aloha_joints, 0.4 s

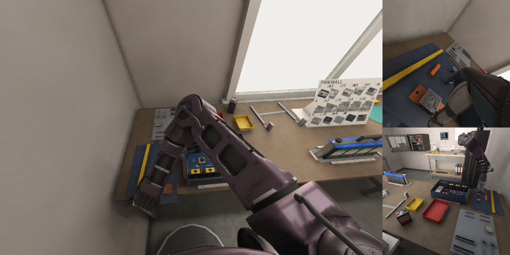R joints 90 -12 -134 114 45 -81 150, 353 81 82, 0 0 -100, 99 -11 0, 59, tips 13 -11 103, 13 86 105, 5 37 63, -8 34 56, -18 33 50. Torso joints 764. Base. Head -12 48. Camera 128 -17 663, 65 -14 -74, -21 -98 0
[1.570, -0.201, -2.346, 1.991, 0.784, -1.415, 2.616, 0.73, 0.013, -0.011, 0.103, 0.013, 0.086, 0.105, 0.005, 0.037, 0.063, -0.008, 0.034, 0.056, -0.018, 0.033, 0.050, 0.764, 0.000, 0.000, 0.000, -0.211, 0.837]

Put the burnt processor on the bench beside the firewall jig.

[1.636, -0.193, -2.310, 2.046, 0.831, -1.419, 2.617, 0.63, 0.013, -0.003, 0.103, 0.012, 0.078, 0.102, 0.005, 0.037, 0.062, -0.008, 0.033, 0.056, -0.017, 0.033, 0.050, 0.761, 0.000, 0.000, 0.000, -0.210, 0.837]
